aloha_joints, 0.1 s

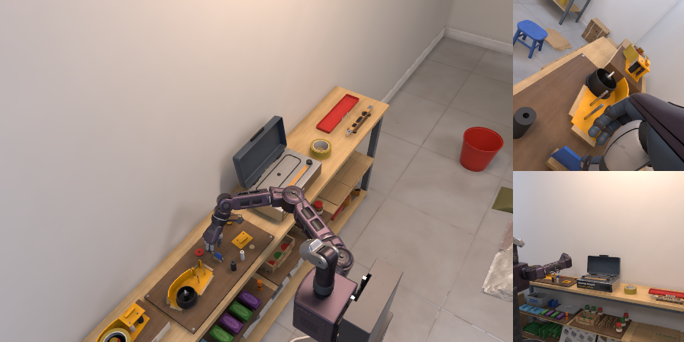R joints 98 32 -93 77 124 -66 -48, 538 -35 878, -1 1 -100, 3 100 1, 20, tips 12 23 105, 20 56 105, 5 56 105, -9 34 55, -18 33 50. Torso joints 491. Base. Camera -229 707 2390, 41 -56 -72, -82 -57 -3
[1.716, 0.551, -1.627, 1.352, 2.158, -1.151, -0.831, 0.25, 0.012, 0.023, 0.105, 0.020, 0.056, 0.105, 0.005, 0.056, 0.105, -0.009, 0.034, 0.055, -0.018, 0.033, 0.050, 0.491, 0.000, 0.000, 0.000]

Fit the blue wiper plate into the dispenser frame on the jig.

[1.694, 0.553, -1.636, 1.357, 2.143, -1.137, -0.849, 0.25, 0.012, 0.023, 0.105, 0.020, 0.056, 0.106, 0.005, 0.055, 0.106, -0.009, 0.034, 0.054, -0.017, 0.033, 0.050, 0.491, 0.000, 0.000, 0.000]
